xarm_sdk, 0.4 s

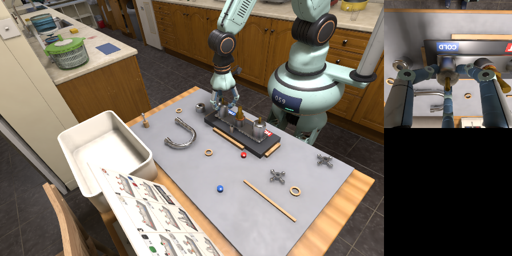R 401 -98 964, 1 1 -100, 49 87 1, 39, tips 0 -28 146, 23 14 146, -24 14 146. Base. Camera 896 406 1472, -41 -63 -66, -77 62 -12
arm.set_servo_cartesian([401.1, -97.7, 963.8, 179.4, 0.1, 150.9])
arm.set_gripper_position(235)
arm.move_thumb(0.0, -28.0, 146.0)
arm.move_index(23.4, 13.5, 146.3)
arm.move_middle(-24.2, 14.1, 146.2)
base.move(0.0, 0.0, 0.0)

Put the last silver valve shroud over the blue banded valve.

arm.set_servo_cartesian([401.0, -97.7, 970.0, 179.4, 0.1, 150.9])
arm.set_gripper_position(292)
arm.move_thumb(0.0, -33.6, 146.1)
arm.move_index(29.1, 16.8, 146.4)
arm.move_middle(-29.0, 17.0, 146.3)
base.move(-0.1, 0.0, 0.0)
